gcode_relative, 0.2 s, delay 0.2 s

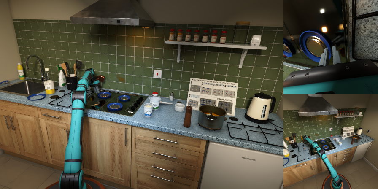R 801 559 26, 12 -32 -94, -32 88 -35, 13. Base. Camera -440 -897 720, 77 53 -36, 58 -81 3

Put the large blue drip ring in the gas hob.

G91 G1 X-44.8 Y19.4 Z27.5 A2.0 B-1.6 C0.4 S13.1
